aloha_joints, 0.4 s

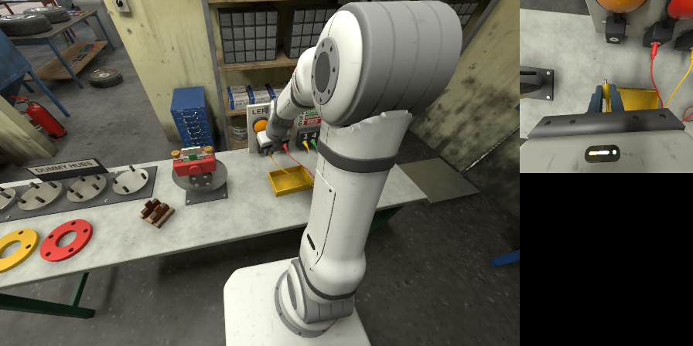R joints 2 11 122 9 30 -22, 538 1 146, 30 7 -95, 22 -97 0, 13. Torso joints 426. Base. Head -10 49. Camera 0 136 654, 65 -12 -75, -18 -98 0
[0.036, 0.190, 2.126, 0.165, 0.526, -0.392, 0.12, 0.426, 0.000, 0.000, 0.000, -0.181, 0.854]

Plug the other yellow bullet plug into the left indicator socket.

[0.005, 0.389, 2.057, 0.026, 0.373, -0.057, 0.00, 0.426, 0.000, 0.000, 0.000, -0.181, 0.854]
